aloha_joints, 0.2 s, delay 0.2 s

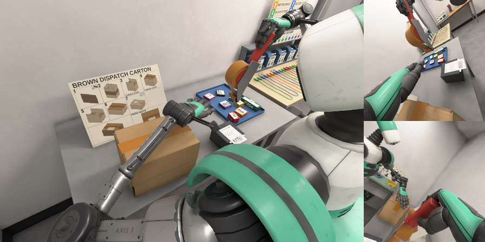R joints 58 57 -5 77 130 -106 -50, 433 -342 448, 4 57 -82, 9 82 57, 16, tips 15 29 124, 22 60 126, 5 60 126, -10 43 56, -22 41 51. L joints 48 47 -53 133 55 -57 13, 387 -14 216, 15 -23 -96, -48 83 -28, 30, tips 55 -104 74, 27 -144 97, 4 -153 102, -18 -145 97, -39 -123 85. Torso joints 281. Base. Camera 7 352 692, 59 -46 -66, -56 -82 7
[0.841, 0.822, -0.921, 2.326, 0.959, -1.001, 0.226, 0.31, 0.055, -0.104, 0.074, 0.027, -0.144, 0.097, 0.004, -0.153, 0.102, -0.018, -0.145, 0.097, -0.039, -0.123, 0.085, 1.012, 1.002, -0.093, 1.350, 2.263, -1.853, -0.873, 0.17, 0.015, 0.029, 0.124, 0.022, 0.060, 0.126, 0.005, 0.060, 0.126, -0.010, 0.043, 0.056, -0.022, 0.041, 0.051, 0.281, 0.000, 0.000, 0.000]

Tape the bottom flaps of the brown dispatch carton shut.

[0.831, 0.845, -0.911, 2.337, 0.971, -0.985, 0.220, 0.30, 0.055, -0.103, 0.075, 0.027, -0.144, 0.097, 0.004, -0.153, 0.102, -0.018, -0.145, 0.097, -0.040, -0.123, 0.085, 1.001, 1.002, -0.083, 1.376, 2.271, -1.834, -0.862, 0.01, 0.017, 0.063, 0.110, 0.021, 0.043, 0.119, 0.005, 0.047, 0.118, -0.010, 0.043, 0.056, -0.022, 0.041, 0.051, 0.281, 0.015, -0.045, -0.001]
